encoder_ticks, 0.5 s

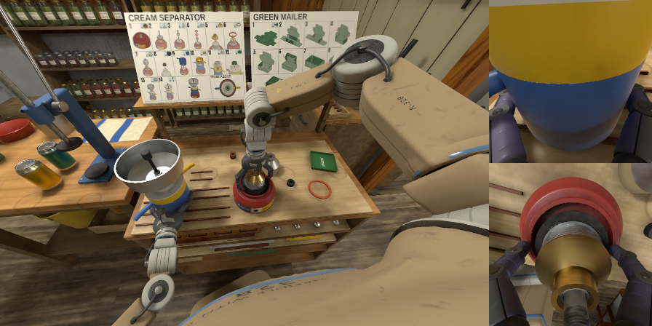R joints 104 21 -121 93 -64 10 -102, 413 -216 108, 0 -1 -100, -11 -99 1, 103, tips 0 -61 146, 0 59 146. L joints 12 7 -58 77 44 -11 109, 506 90 52, 97 -16 -18, -16 -99 0, 126, tips 0 73 146, 0 -72 146. Torso joints 536. Base. Head -24 47. Camera 91 -32 605, 62 -28 -73, -41 -91 0
3226,2286,670,3110,1324,2160,888,103,0,-61,146,0,59,146,2182,2127,1385,2927,2543,1924,3284,126,0,73,146,0,-72,146,536,0,0,2048,1775,2582

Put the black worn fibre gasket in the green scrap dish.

3227,2297,671,3117,1327,2160,885,83,0,-52,146,0,51,148,2182,2127,1385,2926,2544,1926,3284,114,0,25,150,0,-5,144,536,0,0,2048,1776,2582
